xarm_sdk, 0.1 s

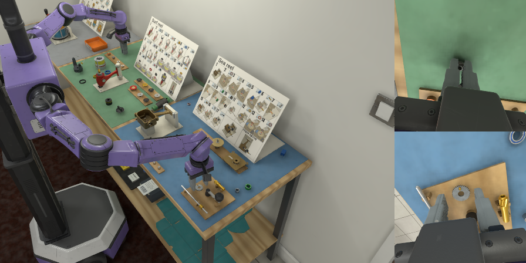R 487 -558 34, 0 0 -100, 100 3 0, 44. L 558 570 19, 0 0 -100, 18 -98 0, 8. Base. Camera 105 -1289 1043, 34 66 -67, 89 -45 0
right.set_servo_cartesian([486.6, -557.8, 34.2, -179.9, 0.1, 91.9])
right.set_gripper_position(397)
left.set_servo_cartesian([558.1, 570.3, 19.5, 179.9, -0.2, 10.4])
left.set_gripper_position(77)
base.move(0.0, 0.0, 0.0)

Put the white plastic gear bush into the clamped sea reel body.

right.set_servo_cartesian([486.5, -557.9, 34.3, -180.0, 0.1, 91.9])
left.set_servo_cartesian([557.2, 566.2, 30.5, 179.9, -0.2, 10.5])
left.set_gripper_position(1)
